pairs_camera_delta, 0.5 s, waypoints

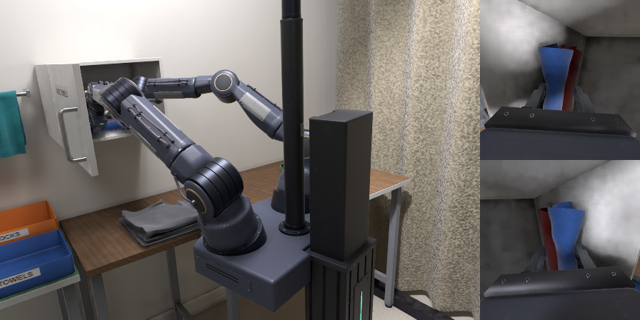R -447 -165 1476, -43 38 82, 37 90 -22, 56. L -558 -138 1402, -43 38 82, -37 -90 22, 56. Base. Camera 665, -6 -96 -28

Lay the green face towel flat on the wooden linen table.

R: position x=+0 y=+0 z=-3 rotation rx=-0.7 ry=+0.1 rz=-0.3 grip=+1 | L: position x=+0 y=-1 z=-2 rotation rx=-0.5 ry=+0.0 rz=+0.1 | base forward=+0 left=+0 turn_left=+0.0
